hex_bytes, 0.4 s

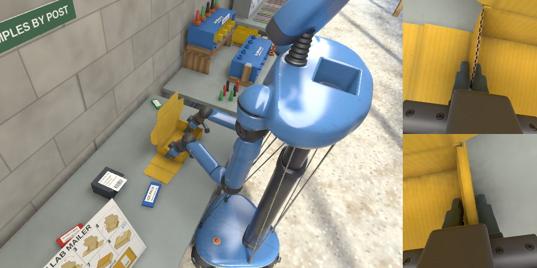R 22 1182 1231, -42 88 23, 42 -4 91, 25. L -79 1182 1013, -49 84 24, 44 0 90, 6. Base. Camera 1207, 7 70 71, 100 -9 0

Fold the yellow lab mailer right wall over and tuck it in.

83180F7A6865812845D7B800800800800800800FF3800800800
